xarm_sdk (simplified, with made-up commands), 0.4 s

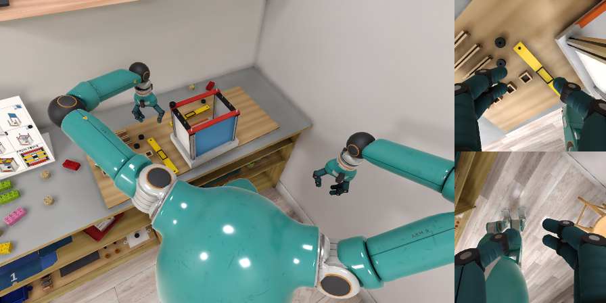R 298 -242 264, 3 1 -100, -6 -100 -1, 31, tips 0 -25 145, 12 23 147, -12 23 147. L 410 501 189, 0 0 -100, 20 -98 0, 58, tips 0 38 145, 12 -37 147, -12 -37 146. Base. Camera -240 -3 1001, 59 13 -79, 32 -94 8
right.set_servo_cartesian([297.9, -241.7, 263.5, -179.2, -1.4, -3.5])
right.set_gripper_position(208)
right.move_thumb(0.0, -24.5, 145.2)
right.move_index(11.5, 23.4, 146.6)
right.move_middle(-11.5, 23.4, 146.6)
left.set_servo_cartesian([409.7, 500.6, 188.5, 179.8, -0.2, 11.6])
left.set_gripper_position(392)
left.move_thumb(0.0, 38.3, 145.4)
left.move_index(11.5, -36.7, 146.9)
left.move_middle(-11.5, -37.2, 146.3)
base.move(0.0, 0.0, 0.0)

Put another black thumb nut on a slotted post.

right.set_servo_cartesian([297.8, -241.7, 263.5, -179.2, -1.4, -3.5])
right.set_gripper_position(206)
right.move_thumb(0.0, -23.8, 145.2)
right.move_index(11.5, 22.8, 146.3)
right.move_middle(-11.5, 22.9, 145.9)
left.set_servo_cartesian([394.7, 522.5, 157.5, 179.7, 0.1, 41.8])
left.set_gripper_position(394)
left.move_thumb(0.0, 37.8, 145.8)
left.move_index(11.5, -37.1, 147.0)
left.move_middle(-11.5, -36.8, 146.4)
